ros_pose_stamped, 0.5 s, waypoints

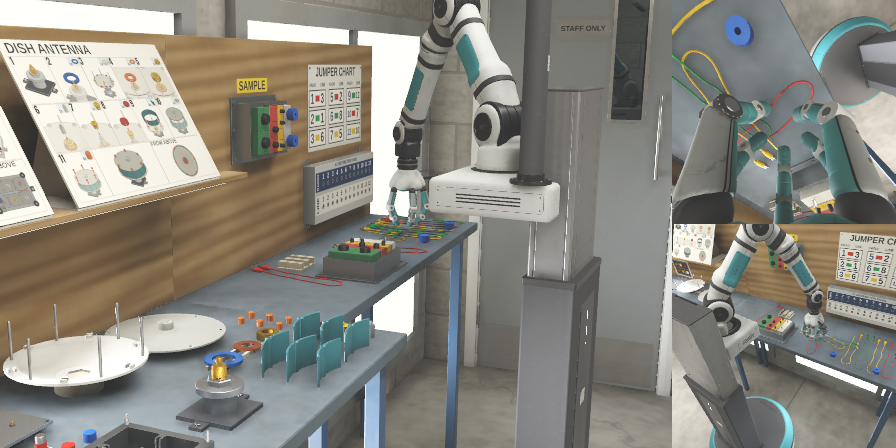R 415 -258 93, 0 0 -100, -9 100 0, 51, tips 0 -39 147, 29 -9 147, 18 25 147, -19 26 147, -29 -9 147. Base. Camera -515 1938 540, 46 -87 -19, -88 -47 0
pose: {position: {x: 0.4151, y: -0.2578, z: 0.0931}, orientation: {x: 0.045, y: -0.999, z: 0.002, w: 0.002}}
gripper: {position: 0.0514}
thumb: {thumb_x: 0.0000, thumb_y: -0.0389, thumb_z: 0.1466}
index: {index_x: 0.0286, index_y: -0.0090, index_z: 0.1467}
middle: {middle_x: 0.0179, middle_y: 0.0247, middle_z: 0.1469}
ring: {ring_x: -0.0187, ring_y: 0.0255, ring_z: 0.1471}
little: {little_x: -0.0291, little_y: -0.0093, little_z: 0.1469}
base: {forward: 0.0000, left: 0.0000, turn_left: 0.000}

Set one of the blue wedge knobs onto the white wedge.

pose: {position: {x: 0.4120, y: -0.3080, z: 0.0825}, orientation: {x: 0.045, y: -0.999, z: 0.004, w: 0.002}}
gripper: {position: 0.0356}
thumb: {thumb_x: 0.0000, thumb_y: -0.0291, thumb_z: 0.1460}
index: {index_x: 0.0235, index_y: -0.0075, index_z: 0.1456}
middle: {middle_x: 0.0147, middle_y: 0.0196, middle_z: 0.1458}
ring: {ring_x: -0.0145, ring_y: 0.0199, ring_z: 0.1460}
little: {little_x: -0.0231, little_y: -0.0078, little_z: 0.1458}
base: {forward: 0.0001, left: 0.0000, turn_left: 0.000}
